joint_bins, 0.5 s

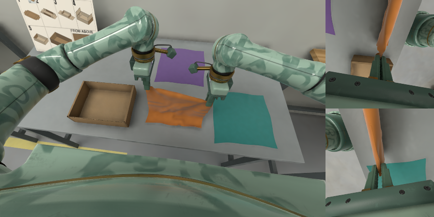R joints 70 34 -81 103 117 -115 16, 399 -135 936, -18 -1 -98, 98 1 -18, 10. L joints 64 25 -65 99 123 -136 27, 420 104 969, -17 -1 -99, -99 1 17, 3. Torso joints 384. Base. Head 7 63. Camera 113 8 1401, 45 5 -89, 12 -99 0

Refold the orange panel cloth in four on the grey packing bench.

116 117 134 99 105 138 102 12 109 110 147 90 87 132 90 0 127 128 128 128 128 128
